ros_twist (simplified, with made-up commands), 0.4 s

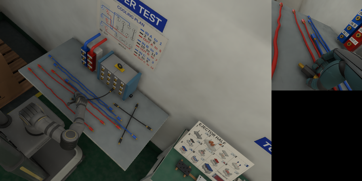R 374 27 17, -12 23 -97, 71 70 8, 23, tips 12 22 104, 18 58 105, 3 57 105. Base. Camera -60 -570 1392, 50 19 -84, 61 -77 19

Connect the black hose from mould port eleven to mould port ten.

twist: {linear: {x: 0.001, y: -0.001, z: 0.000}, angular: {x: 0.00, y: 0.00, z: 0.00}}
gripper: {position: 0.018}
thumb: {thumb_x: -0.001, thumb_y: 0.010, thumb_z: 0.000}
index: {index_x: 0.000, index_y: -0.008, index_z: 0.000}
middle: {middle_x: 0.000, middle_y: -0.007, middle_z: 0.000}
cmd_vel: {linear: {x: 0.000, y: 0.000}, angular: {z: 0.000}}
